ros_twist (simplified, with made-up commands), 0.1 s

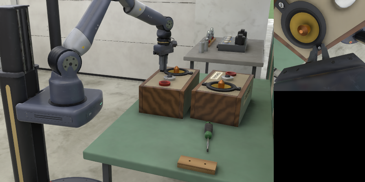R 400 405 151, 0 0 -100, -46 -89 0, 16. Base. Camera 673 -1136 575, -24 91 -33, 97 26 0

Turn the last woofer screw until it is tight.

twist: {linear: {x: -0.001, y: 0.000, z: 0.000}, angular: {x: 0.03, y: -0.07, z: 2.06}}
gripper: {position: 0.016}
cmd_vel: {linear: {x: 0.000, y: 0.000}, angular: {z: 0.00}}
